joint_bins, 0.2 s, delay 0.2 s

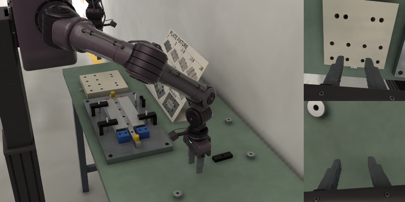R joints 82 56 -122 83 -52 0 -65, 452 -378 61, 0 0 -100, -6 100 0, 46. L joints 77 96 -101 121 -68 -11 -67, 296 408 169, 1 0 -100, 0 -100 0, 36. Torso joints 916. Base. Camera -58 -1367 963, 29 81 -50, 94 -33 0

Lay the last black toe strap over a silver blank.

129 130 128 131 128 127 128 106 128 130 128 130 128 127 128 83 128 161 144 128
